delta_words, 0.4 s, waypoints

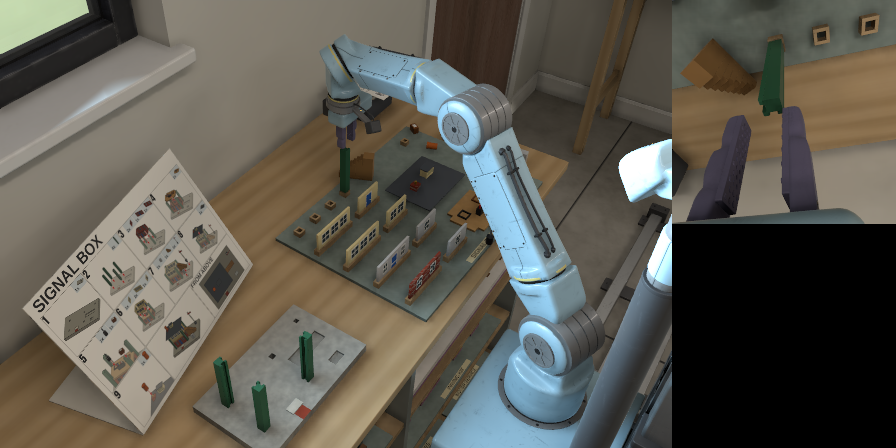R 11 895 1231, 0 100 0, -60 0 -80, 24. Base. Camera 1062, 0 68 73, 100 0 0

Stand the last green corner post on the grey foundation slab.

R right 1 down 62 away 2 tipnear 1 tipright 1
